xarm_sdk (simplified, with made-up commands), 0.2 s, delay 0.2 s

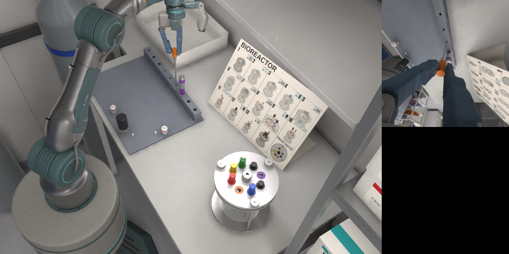R 633 -9 241, -22 -17 -96, 58 -82 1, 17. Base. Camera -248 -668 1223, 50 34 -80, 56 -83 0
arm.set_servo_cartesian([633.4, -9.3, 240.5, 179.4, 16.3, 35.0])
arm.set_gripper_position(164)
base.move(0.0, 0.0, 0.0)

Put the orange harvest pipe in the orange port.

arm.set_servo_cartesian([591.5, -32.5, 266.3, 179.9, 16.5, 37.8])
arm.set_gripper_position(80)
base.move(0.0, -0.2, 0.0)
